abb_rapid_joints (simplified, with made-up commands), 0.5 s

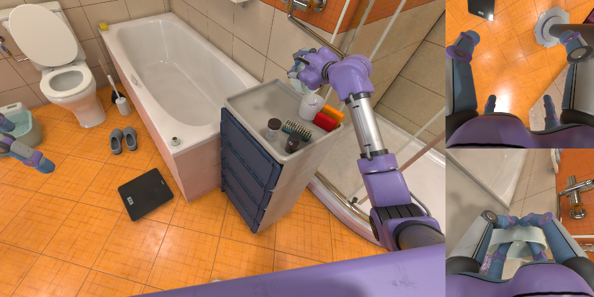R joints 23 29 97 49 -63 89, 800 -409 1089, 91 8 -42, 21 -94 26, 8, tips 0 -15 174, 12 -1 173, -1 12 173, -11 0 172. L joints 24 117 134 -89 109 -87, 329 363 1238, 0 0 -100, 0 -100 0, 195, tips 0 110 179, 110 0 179, 0 -110 179, -110 0 179. Camera 95 -11 1523, 62 -9 -78, -14 -99 0
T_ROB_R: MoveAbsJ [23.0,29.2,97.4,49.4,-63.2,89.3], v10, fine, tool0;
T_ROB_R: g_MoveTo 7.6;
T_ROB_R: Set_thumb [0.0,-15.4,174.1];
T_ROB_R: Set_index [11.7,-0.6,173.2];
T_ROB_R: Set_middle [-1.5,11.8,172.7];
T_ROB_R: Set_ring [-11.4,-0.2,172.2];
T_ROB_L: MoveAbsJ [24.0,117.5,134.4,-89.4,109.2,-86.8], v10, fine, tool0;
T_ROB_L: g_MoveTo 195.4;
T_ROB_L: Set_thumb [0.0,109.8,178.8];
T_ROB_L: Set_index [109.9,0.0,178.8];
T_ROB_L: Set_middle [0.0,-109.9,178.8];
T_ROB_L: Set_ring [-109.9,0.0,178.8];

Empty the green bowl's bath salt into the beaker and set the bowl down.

T_ROB_R: MoveAbsJ [36.8,15.5,88.8,44.6,-91.3,84.9], v150, fine, tool0;
T_ROB_R: g_MoveTo 0.0;
T_ROB_R: Set_thumb [-7.0,3.5,161.3];
T_ROB_R: Set_index [-13.3,11.4,153.1];
T_ROB_R: Set_middle [19.0,-19.1,143.7];
T_ROB_R: Set_ring [17.5,-10.9,148.2];
T_ROB_L: MoveAbsJ [24.2,116.9,134.4,-89.9,109.8,-86.8], v10, fine, tool0;
